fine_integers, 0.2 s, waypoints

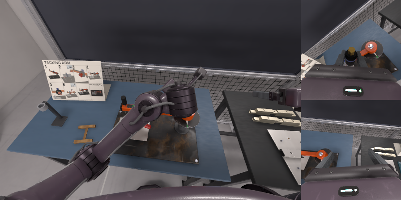R 382 -463 454, 74 -13 -66, -7 -99 11, 110. L 459 -145 401, 72 -22 -66, -61 -65 -45, 34. Base. Head -5 50. Camera 130 -11 768, 63 -6 -77, -9 -100 0
38153,-46314,45363,27528,-332,12194,11000,45865,-14530,40095,-24476,12354,-12166,3432,0,0,0,-922,8790

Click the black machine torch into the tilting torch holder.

38145,-46304,45381,27511,-329,12207,11000,46418,-11766,35434,-24433,12358,-12156,0,-14,-7,1,-975,8802
